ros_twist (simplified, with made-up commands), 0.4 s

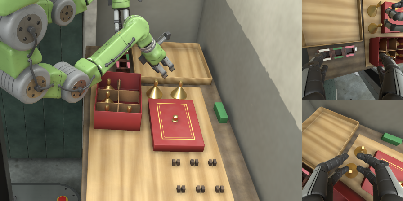R 524 210 907, 50 29 -81, 51 -86 0, 19, tips 19 -17 146, 18 18 147, -18 17 146, -18 -18 146. L 378 397 958, 14 -28 -95, -12 -96 27, 126, tips 18 74 147, 18 -74 147, -18 -74 147, -18 74 147. Base. Camera 262 -1077 1762, 14 78 -61, 99 -9 11

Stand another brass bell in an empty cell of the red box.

right_twist: {linear: {x: 0.169, y: 0.005, z: -0.003}, angular: {x: 0.04, y: -0.04, z: 0.07}}
right_gripper: {position: 0.019}
right_thumb: {thumb_x: 0.000, thumb_y: 0.000, thumb_z: 0.000}
right_index: {index_x: 0.000, index_y: 0.000, index_z: 0.000}
right_middle: {middle_x: 0.000, middle_y: 0.000, middle_z: 0.000}
right_ring: {ring_x: 0.000, ring_y: 0.000, ring_z: 0.000}
left_twist: {linear: {x: 0.001, y: 0.000, z: 0.000}, angular: {x: 0.00, y: 0.00, z: 0.00}}
left_gripper: {position: 0.126}
left_thumb: {thumb_x: 0.000, thumb_y: 0.000, thumb_z: 0.000}
left_index: {index_x: 0.000, index_y: 0.000, index_z: 0.000}
left_middle: {middle_x: 0.000, middle_y: 0.000, middle_z: 0.000}
left_ring: {ring_x: 0.000, ring_y: 0.000, ring_z: 0.000}
cmd_vel: {linear: {x: 0.000, y: 0.000}, angular: {z: 0.000}}
